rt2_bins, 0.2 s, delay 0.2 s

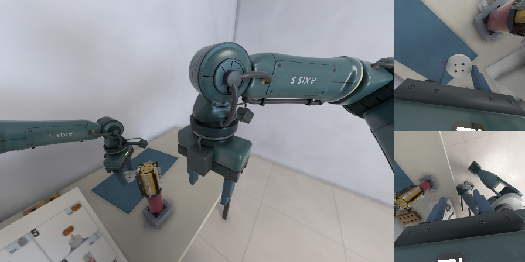R 287 -63 303, 0 1 -100, -71 -70 0, 64. L 514 198 130, 0 -1 -100, -100 10 0, 57. Base. Head -9 29. Camera 119 -14 530, 86 -13 -49, -15 -99 0

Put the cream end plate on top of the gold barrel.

0 128 128 128 128 128 128 108 123 113 164 130 128 121 133 128 128 128 128 128
